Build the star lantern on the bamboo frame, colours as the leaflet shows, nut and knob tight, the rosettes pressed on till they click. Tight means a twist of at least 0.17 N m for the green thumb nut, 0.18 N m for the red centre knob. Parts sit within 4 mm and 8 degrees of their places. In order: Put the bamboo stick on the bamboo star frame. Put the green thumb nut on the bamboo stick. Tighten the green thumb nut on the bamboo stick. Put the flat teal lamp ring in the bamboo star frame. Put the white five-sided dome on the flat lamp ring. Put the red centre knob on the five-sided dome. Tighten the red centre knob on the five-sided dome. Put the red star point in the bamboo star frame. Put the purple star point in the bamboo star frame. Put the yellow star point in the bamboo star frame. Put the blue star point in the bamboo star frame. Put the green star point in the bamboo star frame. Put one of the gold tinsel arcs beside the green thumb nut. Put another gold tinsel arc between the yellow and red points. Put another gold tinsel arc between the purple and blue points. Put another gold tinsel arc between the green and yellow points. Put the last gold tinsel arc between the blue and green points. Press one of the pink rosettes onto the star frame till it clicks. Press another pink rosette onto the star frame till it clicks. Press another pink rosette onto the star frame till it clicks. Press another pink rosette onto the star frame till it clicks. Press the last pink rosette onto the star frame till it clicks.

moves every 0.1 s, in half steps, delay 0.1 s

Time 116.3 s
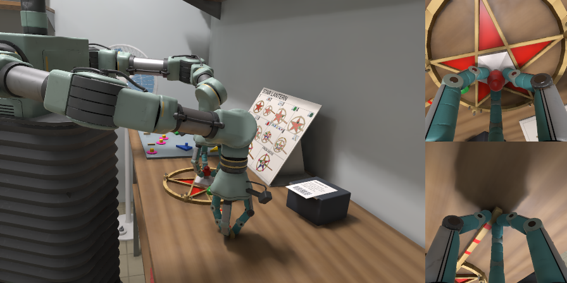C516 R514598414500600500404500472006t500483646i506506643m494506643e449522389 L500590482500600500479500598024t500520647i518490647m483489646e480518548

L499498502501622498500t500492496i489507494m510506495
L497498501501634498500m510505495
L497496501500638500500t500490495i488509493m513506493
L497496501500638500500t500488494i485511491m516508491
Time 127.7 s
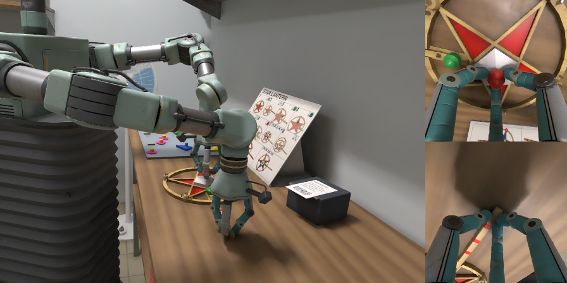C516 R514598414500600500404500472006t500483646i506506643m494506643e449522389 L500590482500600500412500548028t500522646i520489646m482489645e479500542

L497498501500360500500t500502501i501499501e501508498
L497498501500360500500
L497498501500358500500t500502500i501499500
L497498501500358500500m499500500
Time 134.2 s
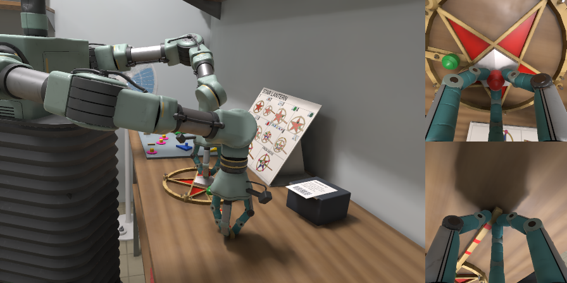C516 R514598413500600500404500472006t500483646i506506643m494506643e449523389 L500590482500600500420500561020t500518646i516491646m485491646e479500542

hold
Li485510491
Lt500491497i489508494m511505495
Lt500497499i496503498m504502498
L497494501t500501500i501500500m499500500
Lt500502500i502499500m498499500
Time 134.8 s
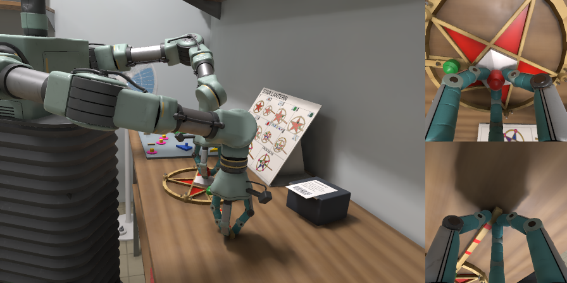C516 R514598414500600500404500471006t500483646i506506643m494506643e449523389 L500590482500600500425500566022t500519646i517491646m484491646e479500542

L497494501500492500500t500503500i502498500m498498500
L497496501500454500500t500503500i502498500m498498500
L497498501500410500500i502499500
L499498502500376500500t500502500i502499500m497498500
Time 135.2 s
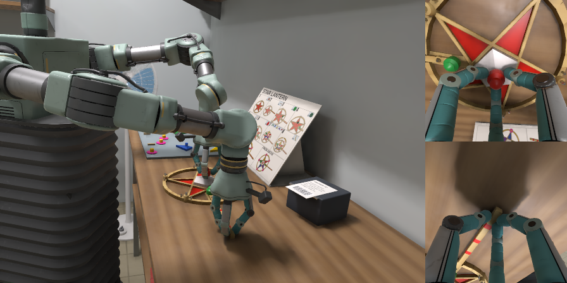C516 R514598413500600500404500471006t500483646i506506643m494506643e449523389 L500590482500600500417500556028t500523646i519489646m482489646e479500542

L499498502500362500500t500502500i502499500
L499498502500358500500
L497498501500358500500m498499500e501506498
L497498501500358500500t500501500m499499501
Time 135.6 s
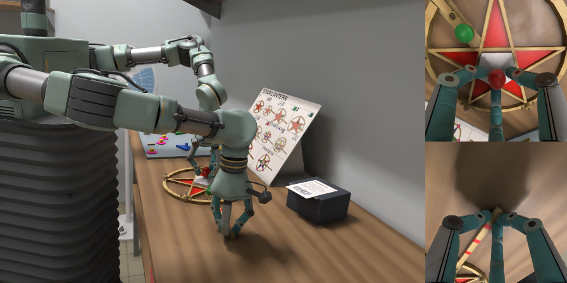C516 R514598414500600500404500471006t500483646i506506643m494506643e449523389 L500590482500600500402500480033t500525646i521488646m479488646e479501543

L497498501500360500500
L497498501500360500500
L497498501500358500500
L497496501501358498500
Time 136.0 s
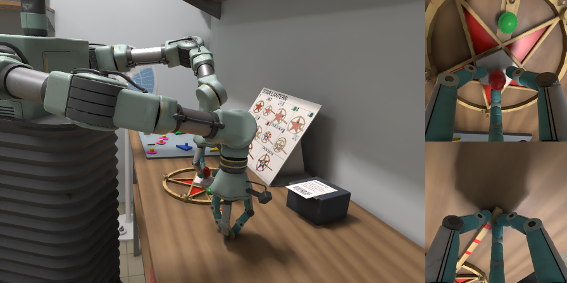C516 R514598414500600500404500471006t500483646i506506643m494506643e449523389 L500590482499600500448500415034t500525646i522488646m478487647e479502543

L497498501501358498500
L497496501500360500500
L497498501498358499500
L496498503498358499500
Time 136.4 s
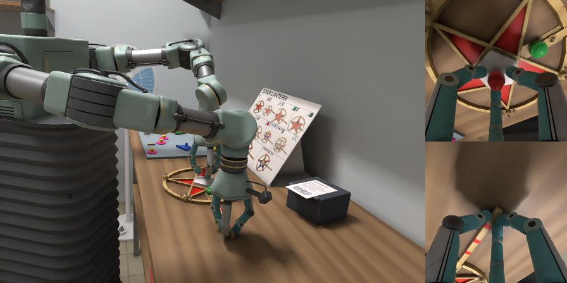C516 R514598413500600500404500471006t500483646i506506643m494506643e449523389 L500590482500600500528500404034t500525646i522488646m478487647e479504544

L496498503500358500500
L497496501500360500500
L497498501500360500500
L497498501500358500500
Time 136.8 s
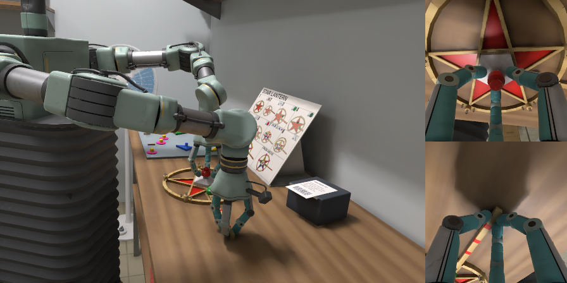C516 R514598414500600500404500471006t500483646i506506643m494506643e449523389 L500590482500600500589500455034t500525646i522488646m478487647e480506545

L497498501500358500500
L499496502500358500500
L497498501500360500500
L497498501500358500500
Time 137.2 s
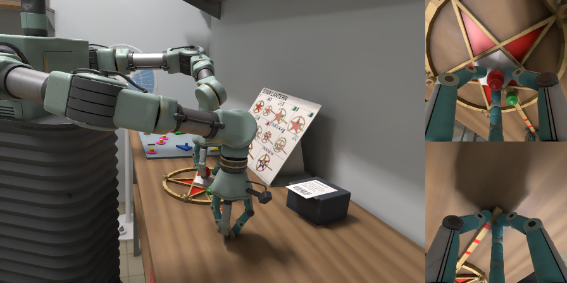C516 R514598414500600500404500471006t500483646i506506643m494506643e449523389 L500590482500600500593500536034t500525646i522488646m478487647e480509546

L497498501500358500500
L497498501500358500500
L499498502498360499500
L497498501498360499500
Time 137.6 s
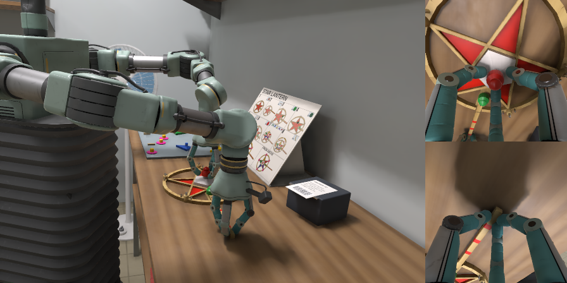C516 R514598414500600500404500471006t500483646i506506643m494506643e449523389 L500590482500600500537500593034t500525646i522488646m478487647e480513547

L497498501500366500500e501524498
L497496501500404500500
L497498501500448500500
hold
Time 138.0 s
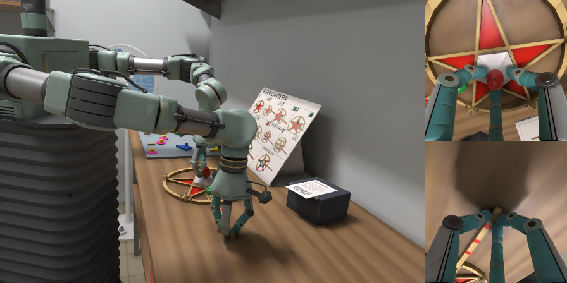C516 R514598414500600500404500471006t500483646i506506643m494506643e449523389 L500590482500600500468500595034t500525646i522488646m478487647e480517548

hold
hold
Lt500496500i497501500m504503500
L497498501i497502500
L496498500t500496500i497502500m504503500
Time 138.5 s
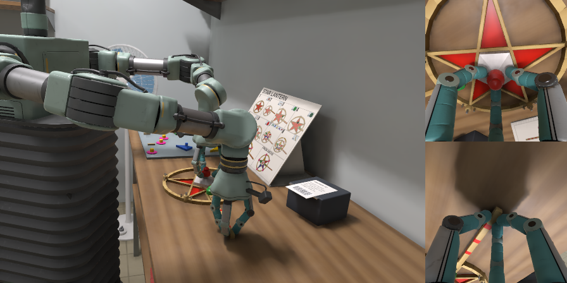C516 R514598414500600500404500471006t500483646i506506643m494506643e449523389 L500590482500600500465500594031t500523646i520488646m480488647e480517548

L496500500500504500500t500496500i497502500m504503500
L496498500500524500500t500496500i496502500m503502500
L497498501500546500500t500496498i495502498m506503497
L497498501500564500500t500488494i485508492m517509490
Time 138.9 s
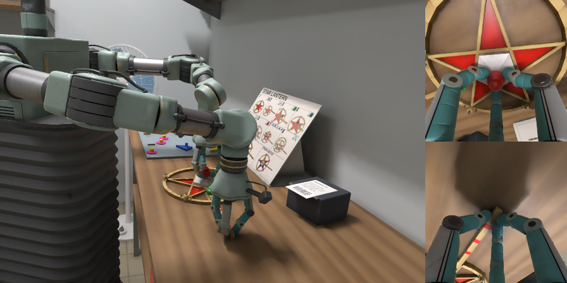C516 R514598414500600500404500471006t500483646i506506643m494506643e449523389 L499590482500600500471500596023t500520647i517490646m483491647e480517548

L497498501500568500500t500481490i477514485m525514483
L497496501500570500500t500483491i480513487m523512485
L498496499500570500500t500484492
L498496499500570500500m523511486
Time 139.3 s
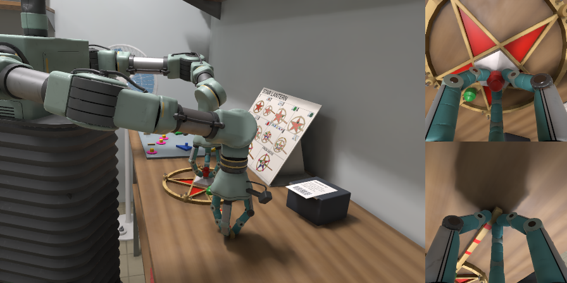C516 R514598414500600500404500471006t500483646i506506643m494506643e449523389 L500591482500600500511500599020t500518645i515491645m484492646e480515548

Rt501513494i493489493m505493496 L498496499500570500500
L497496501500570500500
L497496501500572500500
L497496501500572500500t500486493i483511490m520509489
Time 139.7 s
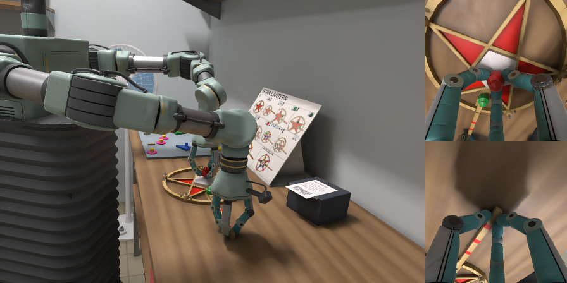C516 R514598413500600500404500471006t500483646i506506643m494506643e449523389 L500591482500600500550500587020t500518645i516491645m484492646e480514547

L497496501500570500500i483510490
L499496502498570499500
L497496501500570500500t500489495i486508492m516508491
L497496501500570500500
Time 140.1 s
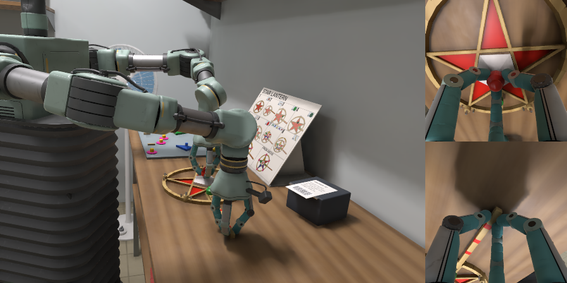C516 R514598414500600500404500471006t500483646i506506643m494506643e449523389 L500591482500600500581500559020t500518645i516491645m484492646e480512547

L497496501501570498500
L497496501501570498500i486509492
L497496501500570500500
L497496501500570500500
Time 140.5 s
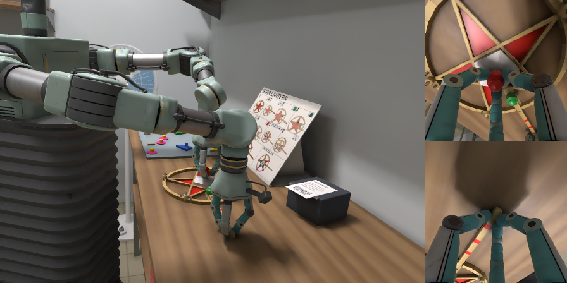C516 R514598414500600500404500471006t500483646i506506643m494506643e449523389 L499591482500600500598500522020t500518646i516491645m484492646e480510546

L499496502500570500500
L497496501500570500500
L497496501500572500500
L497496501500572500500
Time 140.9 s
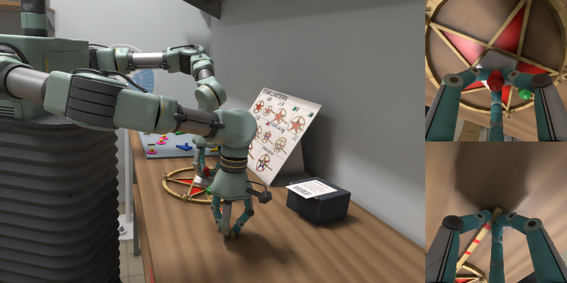C516 R514598414500600500404500471006t500483646i506506643m494506643e449523389 L500591482500600500598500481020t500518646i516491645m484492646e480508546

L497496501498570499500
L497496501500570500500m517507492
L497496501500570500500
L497496501500570500500
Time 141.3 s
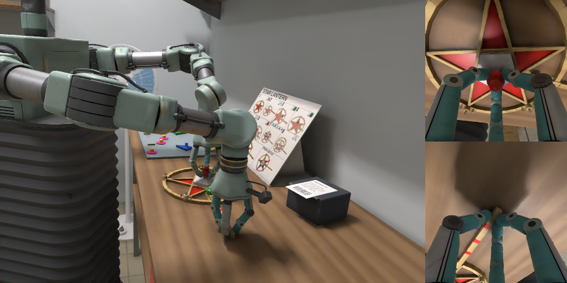C516 R514598414500600500404500471006t500483646i506506643m494506643e449523389 L499591482500600500582500443020t500518646i516491645m484492646e480507545

L497496501500570500500
L497496501500570500500
L497496501501570498500t500489495i487509492
L499498502500570500500
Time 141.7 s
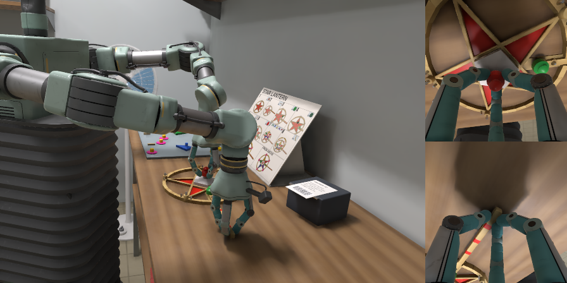C516 R514598414500600500404500471006t500483646i506506643m494506643e449523389 L499591482500600500552500415020t500518646i516491645m484492646e480506545

L499498502500572500500
L499496502500572500500
L497496501498572499500
L497496501498570499500t500487494i486512491m520506490
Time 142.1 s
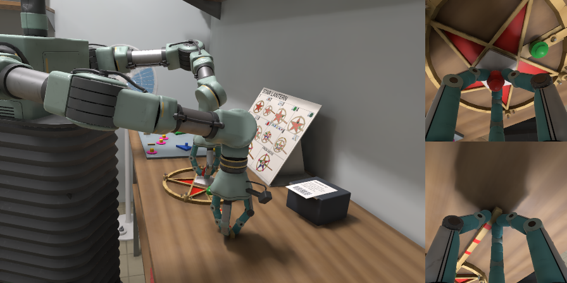C516 R514598414500600500404500471006t500483646i506506643m494506643e449523389 L500591482500600500513500401020t500518646i516490645m484493646e480505544

L497496501500568500500i484514490m520505490
L497496501501554498500t500486493i483516488m522505488
Rt501514493i494490494 L497496501501540498500
L497498501500500500500m522504488
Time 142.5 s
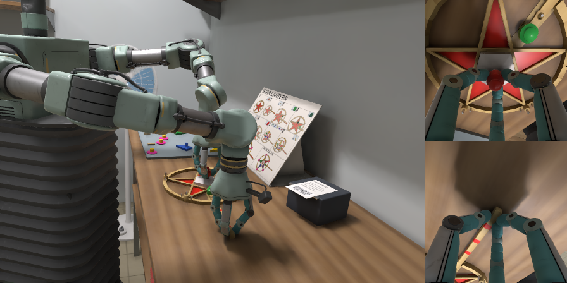C516 R514598413500600500404500472006t500483646i506506643m494506643e449523389 L500591482500600500477500403019t500517645i515489645m485494646e480504544

hold
hold
Li484516489m522504489
hold
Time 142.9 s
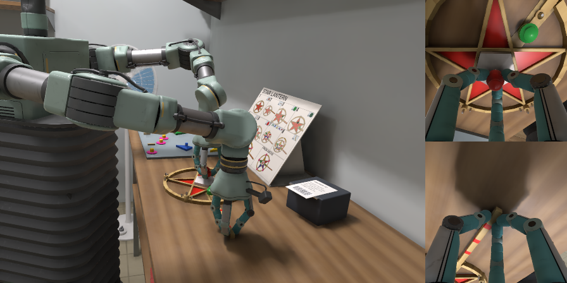C516 R514598413500600500404500472006t500483646i506506643m494506643e449523389 L500591482500600500480500402019t500517645i516490645m485494645e480504544

hold
L497496501500506500500
L497496501500512500500i484516488m522503489
L497496501500520500500
L497496501500524500500
L497496501500526500500i483518488m522502489
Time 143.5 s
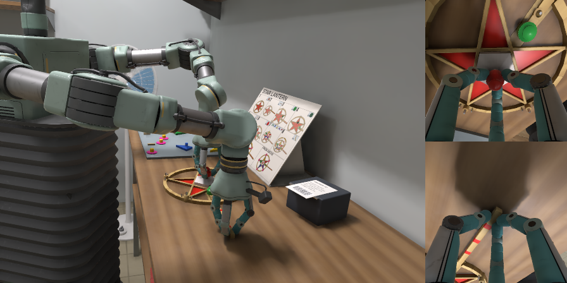C516 R514598413500600500404500472006t500483646i506506643m494506643e449523389 L500591482500600500475500403019t500517645i516490645m485493646e479504544

L497496501500524500500
L498496499500520500500
Lm523501488
hold
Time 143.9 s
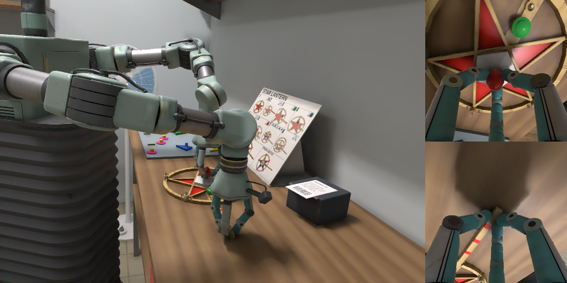C516 R514598414500600500404500471006t500483646i506506643m494506643e449523389 L500591482500600500462500408019t500517645i516489645m485493646e479504544

hold
Ri493492494 Lt500488494i483517488m522503489
Rt500507497i497495497m502497498 Lt500494498i492508496m510502496
Rt500499500i501500500m499500500 Lt500501500i500500501m500499500
Rt500498500i501500500m498501500 Lt500502500i501500500m499499500
Rt500497500i502501500m498501500 Lt500503500i503500500m498498500
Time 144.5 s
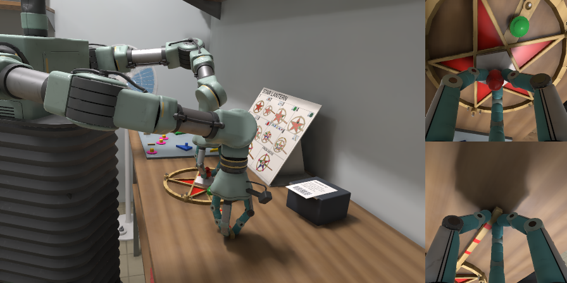C516 R514598413500600500404500472008t500482647i507507644m493506643e449523389 L500591482500600500460500408021t500518646i516488646m484493646e479503543

Rt500497500i503501500m497501500 Lt500503499i503499499m498498499
Rt500494500i509504501m492504501 Lt500505501i505498500m494495500
Rt500497500i510504502m490504502 Lt500505501i505498500
Ri509503503m491503503 Lt500504501i503500501m496496501
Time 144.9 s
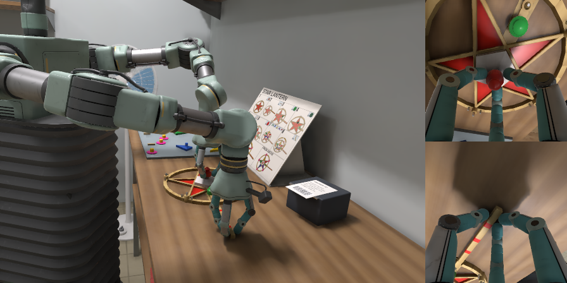C516 R514598414500600500404500471017t500478647i511509644m489508643e449523389 L500590482500600500460500409029t500522645i520487646m481491646e479503543

Rm494502502 Lt500503500
Ri503501501 Lt500502500
Lm499499500
R497494501i502500500 L496496503
